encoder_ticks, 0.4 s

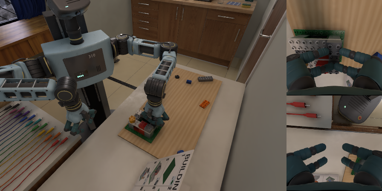R joints 125 43 -114 121 -68 79 130, 385 -133 876, 0 0 -100, -50 87 0, 32, tips 19 -24 109, 19 24 109, -19 24 109, -19 -24 109. L joints 91 39 -88 93 -89 93 78, 505 158 832, 0 0 -100, 91 41 0, 20, tips 19 18 109, 19 -18 109, -19 -7 105, -19 6 105. Torso joints 541. Base. Camera 870 -124 1451, -61 38 -69, 54 84 -2
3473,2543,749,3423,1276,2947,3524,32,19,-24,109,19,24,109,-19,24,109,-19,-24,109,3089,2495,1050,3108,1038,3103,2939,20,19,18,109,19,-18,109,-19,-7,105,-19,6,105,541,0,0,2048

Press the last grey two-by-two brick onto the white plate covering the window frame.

3473,2543,749,3423,1276,2947,3524,32,19,-24,109,19,24,109,-19,24,109,-19,-24,109,3089,2496,1050,3109,1038,3104,2939,32,19,23,109,19,-23,110,-19,-20,107,-19,20,107,541,0,0,2048
